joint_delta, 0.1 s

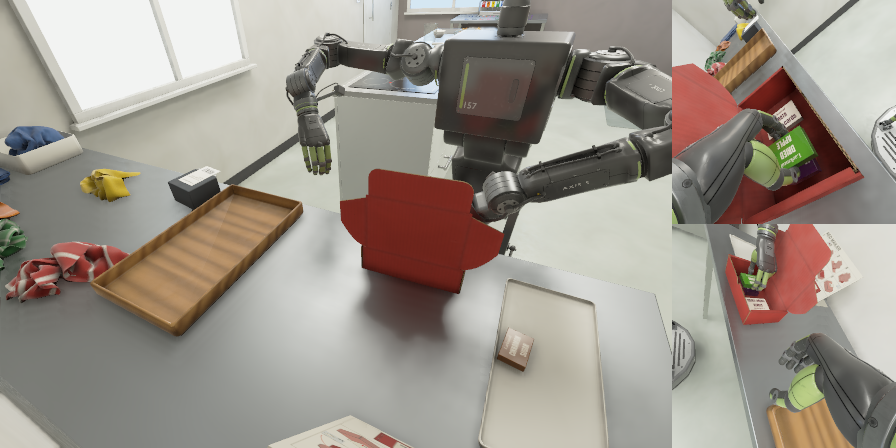R joints 33 95 -37 116 112 -53 -34, 377 -357 1023, -1 -1 -100, 65 76 -2, 40, tips 15 19 124, 21 74 126, 4 74 126, -13 74 122, -27 76 110. L joints 91 29 -115 98 102 -31 -23, 439 9 905, -1 0 -100, -14 99 0, 47, tips 16 -16 124, 23 -77 126, 6 -77 125, -10 -43 56, -22 -42 51. Torso joints 467. Base. Camera 1053 153 1450, -65 -46 -60, -54 84 -6

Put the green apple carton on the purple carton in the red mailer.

R500499500499500500500499t500500500i500499500r500500500l500500500 L495499498498494505501486t500499500i500500500m500500500r500501500l501500500 B500500500
